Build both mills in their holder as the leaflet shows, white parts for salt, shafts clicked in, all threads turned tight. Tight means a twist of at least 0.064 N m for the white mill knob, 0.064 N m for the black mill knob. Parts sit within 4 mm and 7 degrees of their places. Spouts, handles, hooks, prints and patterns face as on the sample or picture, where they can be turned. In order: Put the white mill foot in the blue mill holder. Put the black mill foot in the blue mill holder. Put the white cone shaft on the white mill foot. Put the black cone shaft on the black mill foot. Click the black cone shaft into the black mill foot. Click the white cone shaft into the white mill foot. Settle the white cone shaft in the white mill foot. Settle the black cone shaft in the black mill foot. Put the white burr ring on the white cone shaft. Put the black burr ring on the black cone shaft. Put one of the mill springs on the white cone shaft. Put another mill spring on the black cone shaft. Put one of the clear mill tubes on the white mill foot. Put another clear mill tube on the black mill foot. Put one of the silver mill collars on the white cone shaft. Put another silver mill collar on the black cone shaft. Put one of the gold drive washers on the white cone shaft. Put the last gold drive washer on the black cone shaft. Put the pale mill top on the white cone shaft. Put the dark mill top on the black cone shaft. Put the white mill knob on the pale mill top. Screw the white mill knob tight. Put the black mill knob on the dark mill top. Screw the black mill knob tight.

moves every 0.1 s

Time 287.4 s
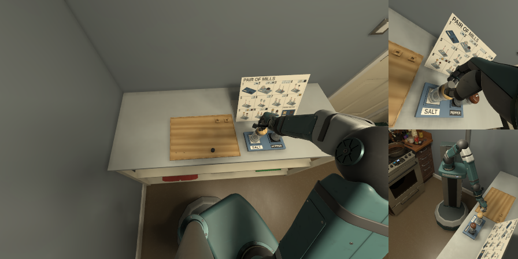C562 R589669346499600500532500595017t516530624i523562625m507563625e565548264 E562562

R526488507500504500500
R516493504
R509497502500501499500
hold
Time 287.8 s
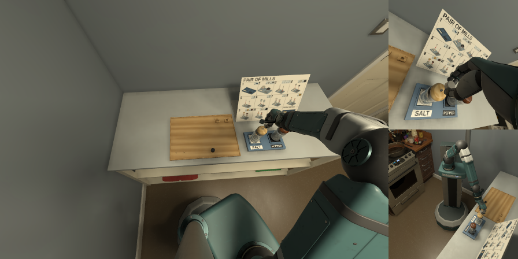C562 R595666348500600500535500594017t516530624i523562625m507563625e568549263 E562562

hold
hold
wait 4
R499507500
R499514500500500500500
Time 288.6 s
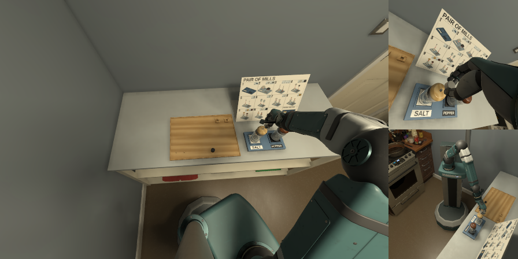C562 R595667348500600500535500594017t516530624i523562625m507563625e568549264 E562562

R499518500
R499517499
R499512499
R500508499
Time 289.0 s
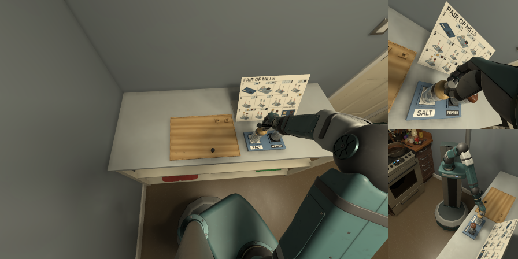C562 R595674348500600500535500594017t516530624i523562625m507563625e569553267 E562562

hold
R500501500
hold
Rt500509497
hold
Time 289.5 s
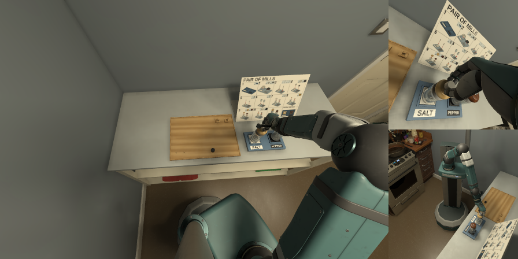C562 R595675348500600500535500594017t515531624i523562626m507563625e569553268 E562562

Rt500509498i500496499
R500499500501502501500
R501499499504511507500
R503500498507521513500
R503500497510525516500
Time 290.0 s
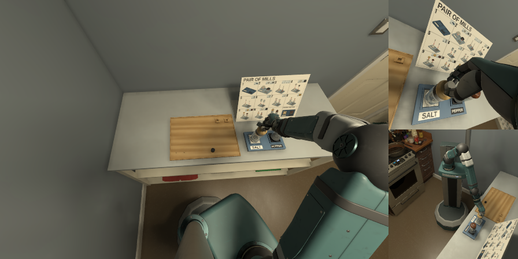C562 R595675348491599506549500587017t515530625i524562626m507564625e570553267 E562562

R503500496512526516500
R502501496515525516500
R502501496515523514500t501510497i499496498m499495498
R501501497510514509500
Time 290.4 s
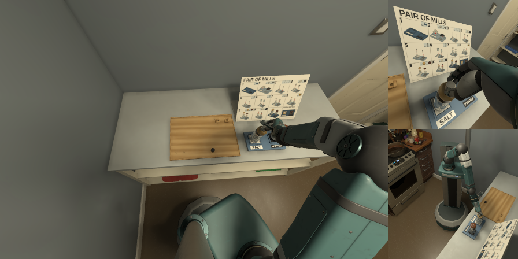C562 R595675347475592531577499564018t515530625i524562626m506563625e571553267 E562562

hold
Rt502511497
R500500499500500500500
hold
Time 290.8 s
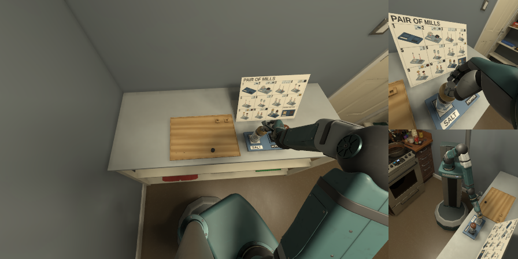C562 R595675347474590535579499561017t515530624i524562625m506563625e571553267 E562562

R500500500t501508498m500497499
R500500501497496498500t500503500i500499500m500499500
R500500503493491494500t500499500i500501500m500501500
R499499504488483489500t500497500i500503500m500503500
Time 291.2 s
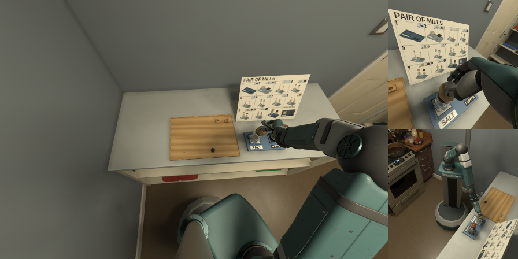C562 R595675347475592530576499565019t516529625i524563625m506563625e571553267 E562562

R498499504485474484500t499496500i500505500m500505500
R497498504484466478500
R495499504485460474500m500502500
R494499502488458471500t500498499
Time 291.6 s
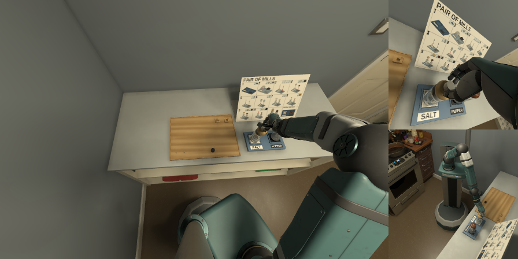C562 R595675348498600502538499593027t515526625i524568625m506568625e569553268 E562562

R494500500492458470500
R494501499497463471500t500499500i500501500m501501501
R495502499500469474500
R496501498502479480500
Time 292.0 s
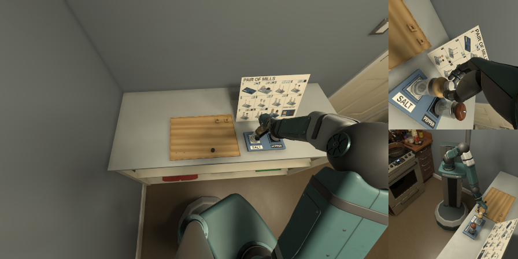C562 R595675348538592506484500599029t515524624i524568625m506569625e567553268 E562562

R497501498502487487500
R499500499501494494500
R500500500501498498500
hold
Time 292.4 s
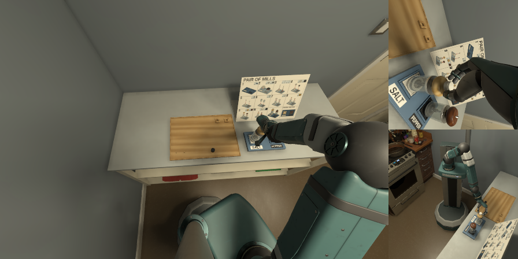C562 R594675348548587513472500596030t515524625i524569625m507569626e566553268 E562562

R500500500500500500500
hold
hold
Rt500507500i500495500m500494500
hold
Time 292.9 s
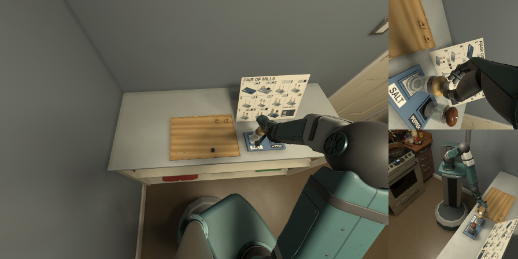C562 R594675348548587513472500596025t515527625i524567625m507566626e566553268 E562562

Rm500494500
Rt500500499i500495500m500494499
Ri500495500m500499499
Ri500495500
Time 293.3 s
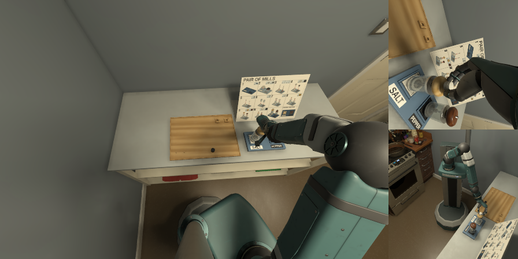C562 R594675348548587513472500596021t515526625i525562626m507563625e566553268 E562562

Rt500507499i499500499m500498499
Rt501510498i499500499m499496499
R500500499500501501500t501508499m500497500
R501499500499504504500t500506499
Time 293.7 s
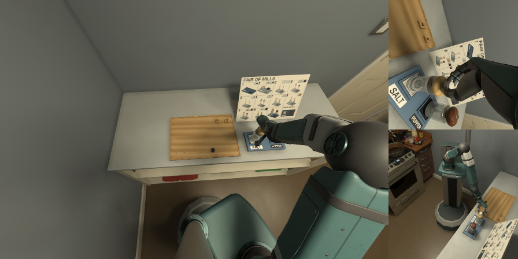C562 R594675348547587513474500596020t515529624i524563625m507563626e566553268 E562562

R502499501498509509500m500497499
R503498502498518517500i500498500
R504498502499527524500
R506498501502536529500
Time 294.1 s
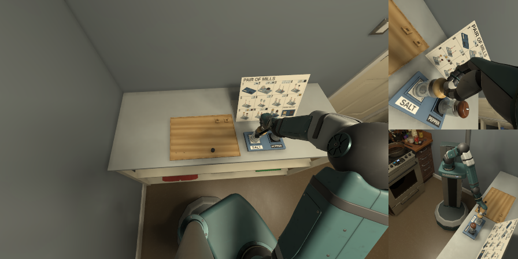C562 R595675348523597500504499600019t515528625i524563626m507562625e567553268 E562562

R506499500506542531500
R506500498511545531500t501506499i499498499m500497499
R505500496515544529500
R504501495518539525500t501506499
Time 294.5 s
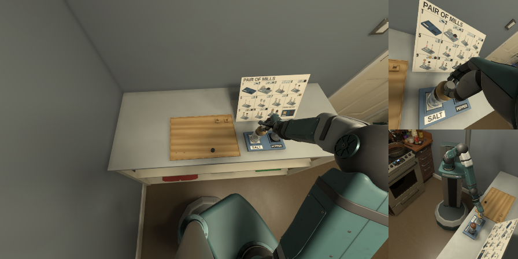C562 R595675348482597515563499578019t514529625i524563625m507562625e570553267 E562562

R503501495520532521500m500496499
R502501496516523515500t501505499m500497499
R502501497511514509500
R501501499506507504500
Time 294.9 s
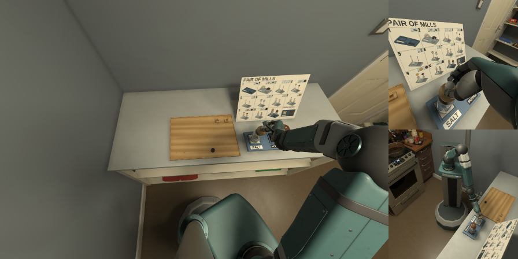C562 R596675347472587541583500556019t514529625i524563625m507562625e571554267 E562562

hold
hold
R500500501496496497500t501504499i500499499m500498499
R499500502492491494500t500501500i500499500m500499500
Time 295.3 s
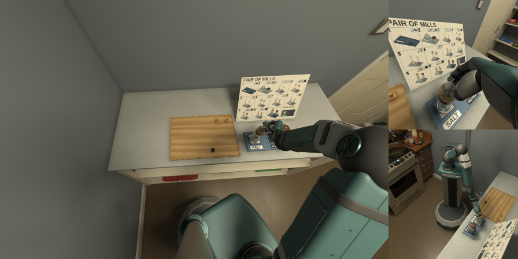C562 R596675347473588538581499559019t514528625i524563625m507562625e572554267 E562562

R498499503486482488500t500499500i500501500m500501500
R498498504482473483500t500497500i500503500m500504500
R496499505481465477500t500495500i500505500m500506500
R495499505482458473500
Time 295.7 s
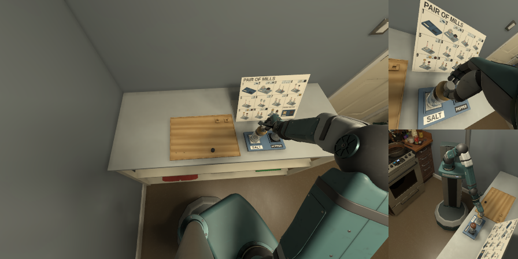C562 R595675348491599507549499587027t514525625i524567625m507566625e570553267 E562562

R494499503486455470500t500498499m500504500
R493500501491456469500
R493501499496461470500t501501500
R494501498500467472500
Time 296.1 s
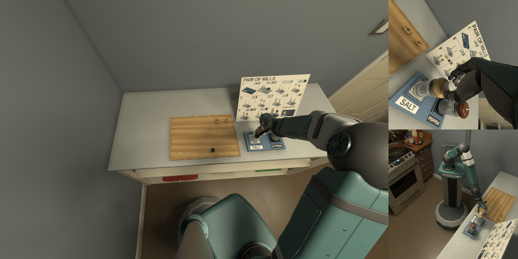C562 R594675348533594503491500600030t515524624i524568625m507569625e567553268 E562562

R496501498502477479500
R498501498502486486500t500501500
R499501499501493493500
hold
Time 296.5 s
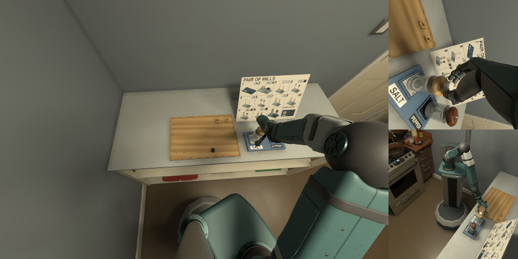C562 R594675348548587513472501596029t515525625i524568625m507569625e566553268 E562562

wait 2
Rt500506500i500496500m500496500
hold
Ri500495500m500496500
Rt500500499i500495500m500496500
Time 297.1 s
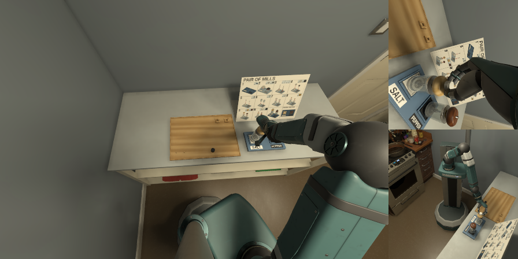C562 R594675348548587513472501596021t515529625i524565625m507565625e566553269 E562562

Ri500495500m500496500
Rt500499500i500501500m500495500
Rt500503500i500499500m499500500
Rt501508499i499498499m500500499
R501500500500502502500t501507498
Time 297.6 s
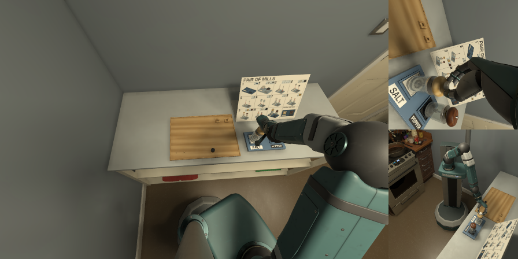C562 R594675348548587513472501596020t515528625i524562626m506563625e566553268 E562562

R501499500499506506500t500506499m500498499
R503498501498514513500
R504498502498523521500
R505498502500532527500
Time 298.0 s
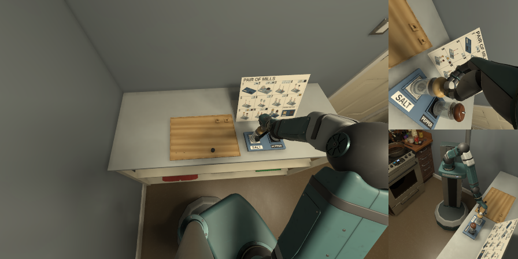C562 R595675348532595503492500600019t515529625i523562625m506563625e567553268 E562562

R506498501504539530500
R507499499509544531500
R506500497513545530500i500497500
R505500495517542527500t501506499
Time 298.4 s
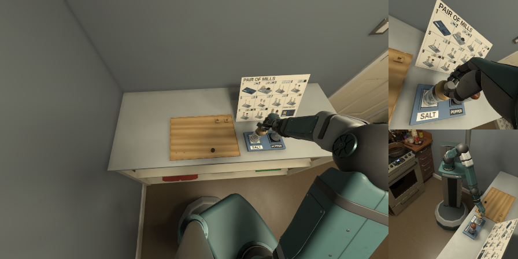C562 R595675348490599507550499586019t514529625i524562625m506563625e570553267 E562562

R504501495520536523500
R502502495518528518500t501505499
R501501496514518512500
R501501497509510506500
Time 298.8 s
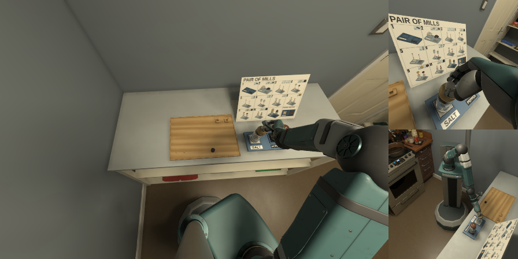C562 R595675347473588538581500558019t514529625i524562626m506564625e571554267 E562562

Rt501504499
hold
hold
R500500501496496498500t501502499i500499499m500499500
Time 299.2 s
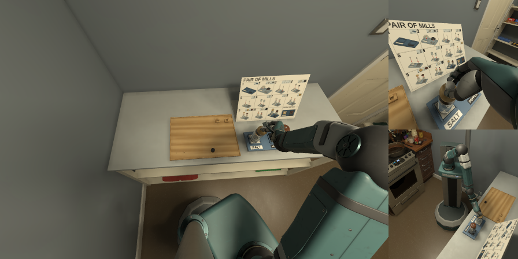C562 R596675347473586542583499556019t514528625i524562626m506563625e572554267 E562562

R500499502491491494500t500501500i500501500m500500501
R499499503486482488500t500498500i500502500m500502500
R498499504482474483500t499496500i500504500m500505500
R496498505481465477500t500495500i500508500m500506500
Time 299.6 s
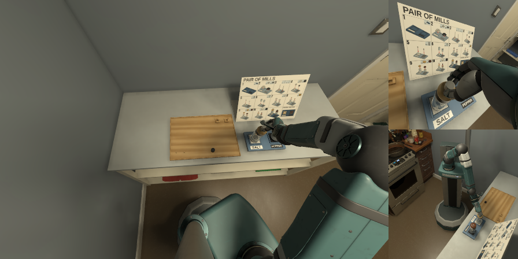C562 R596675348480596520567499574023t515526625i524564626m506565625e571553267 E562562

R495498505482458473500t500497500i500506500m500503500
R493499503486455470500t501500500i500503500m500501500
R493501500491456469500
R494501499497461470500
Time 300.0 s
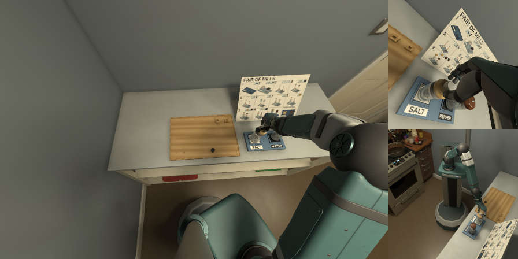C562 R595675348518598499510499599030t515524625i524570626m506569625e568553268 E562562

R495501498500467472500
R496501498502477479500
R497501499502486486500
R498501499501493493500
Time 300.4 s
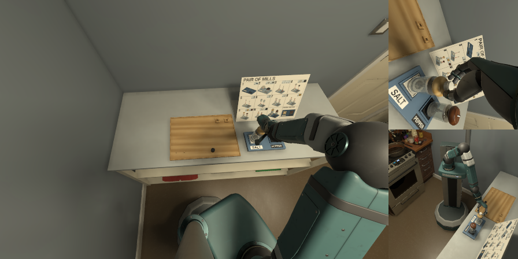C562 R594675348546588512474500597030t515525625i524569626m506569625e566553268 E562562

hold
hold
hold
Rt500506500i500493500m500495500
hold
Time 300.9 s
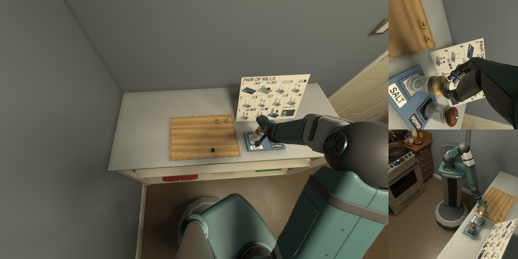C562 R594675348548587513472500596025t515527625i524566626m506567625e566553268 E562562

Rt500506500i500493500m500495500
Rt500500499i500493499m500495500
Ri500493499m500501500
Rt500506498i499497499m500499499
Rt500510498m500499499
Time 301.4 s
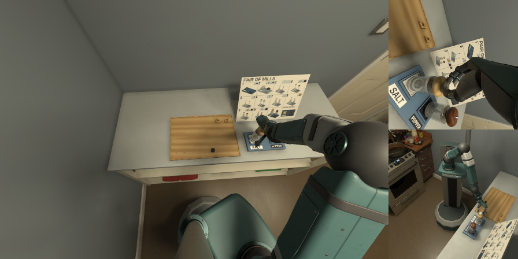C562 R594675348548587513472500596021t515527624i525560626m506564625e566553268 E562562

Rt500509499
R501499500500502502500t500506499
R502499501499506506500
R503498502498514513500
